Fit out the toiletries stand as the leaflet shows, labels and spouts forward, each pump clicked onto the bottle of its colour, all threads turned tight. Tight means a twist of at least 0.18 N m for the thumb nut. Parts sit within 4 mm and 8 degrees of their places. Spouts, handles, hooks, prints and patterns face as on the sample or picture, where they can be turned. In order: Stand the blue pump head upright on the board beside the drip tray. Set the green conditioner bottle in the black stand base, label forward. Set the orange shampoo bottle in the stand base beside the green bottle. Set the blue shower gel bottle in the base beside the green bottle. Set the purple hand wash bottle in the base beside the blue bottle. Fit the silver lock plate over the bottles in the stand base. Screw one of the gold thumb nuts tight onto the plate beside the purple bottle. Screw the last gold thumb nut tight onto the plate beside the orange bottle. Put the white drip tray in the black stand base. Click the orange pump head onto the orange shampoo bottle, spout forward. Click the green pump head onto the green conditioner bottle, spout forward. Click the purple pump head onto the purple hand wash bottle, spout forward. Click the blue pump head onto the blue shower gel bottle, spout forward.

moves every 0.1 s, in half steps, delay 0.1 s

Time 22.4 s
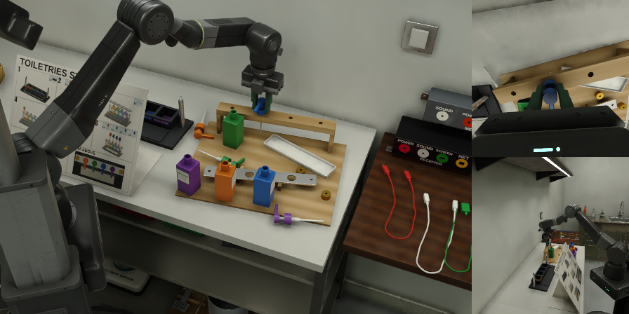C543 R522784611500600500591500458029e450684568

hold
R499498498499500498516
hold
hold
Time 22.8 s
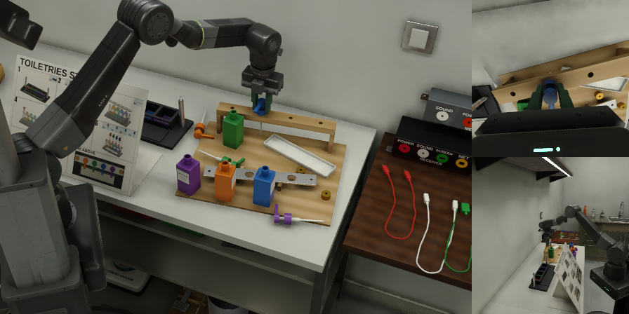C543 R522784611501600500591499458029e450684568

hold
hold
hold
R496496498
R496486498
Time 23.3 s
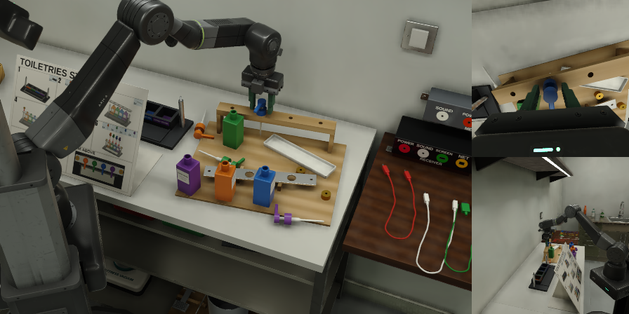C543 R522784611501600500591499458045e449684568

R499474498
R499458498
R498442497
R493430497502504499500
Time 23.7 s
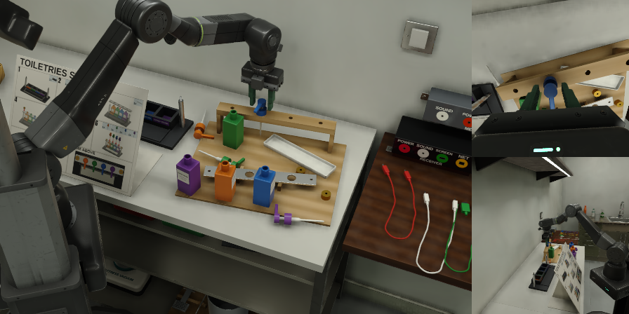C543 R522777611501600500591499458045e448680567

R487434495501512502500
R487458495501534502500
R489486495500558500500
R489500495500568500500
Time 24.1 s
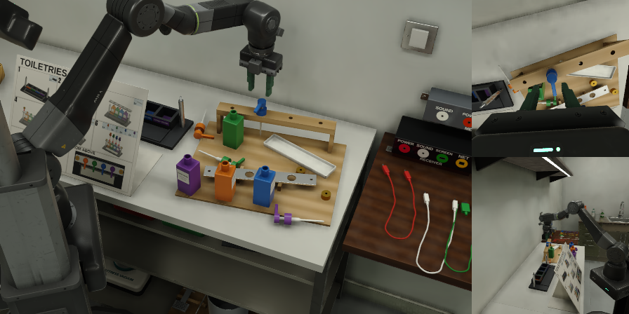C543 R520766610501600500581500442045e445675564

R487502495500570500500
R485502493500570500500
R483504492502572499500
R483504492502572499500
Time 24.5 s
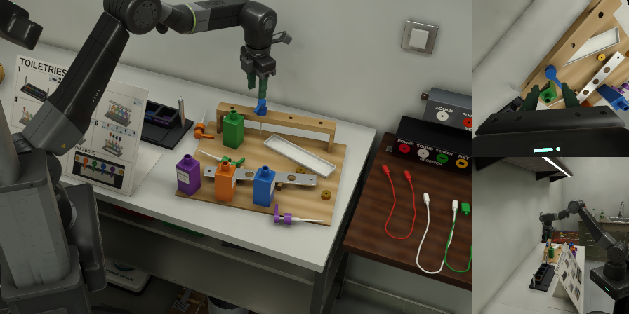C543 R517767609501600500541499409045e443673564

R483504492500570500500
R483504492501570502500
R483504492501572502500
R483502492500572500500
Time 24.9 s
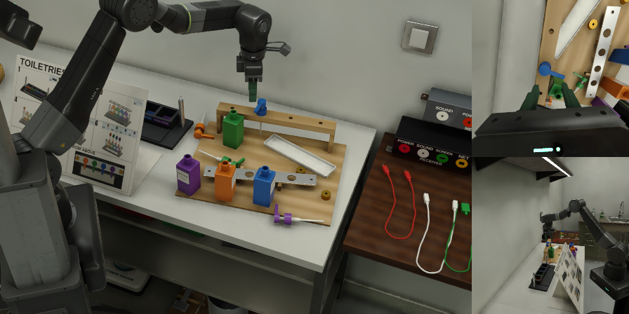C543 R514769608500600500488500401045e441671563

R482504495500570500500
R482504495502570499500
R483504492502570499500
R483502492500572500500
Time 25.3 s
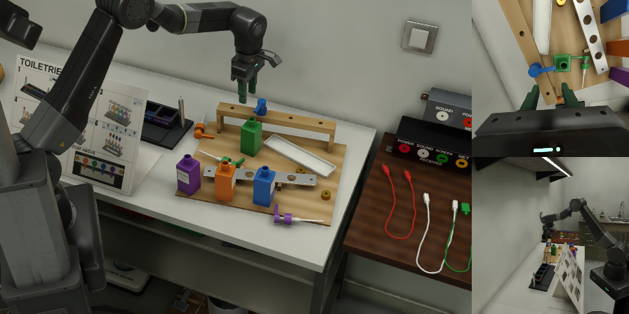C543 R510770607501600500439501421045e439669562

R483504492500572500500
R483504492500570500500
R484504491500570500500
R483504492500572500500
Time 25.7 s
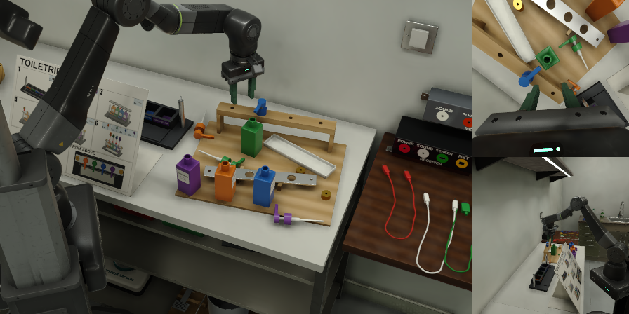C543 R507771605501600500407500463045e438668561

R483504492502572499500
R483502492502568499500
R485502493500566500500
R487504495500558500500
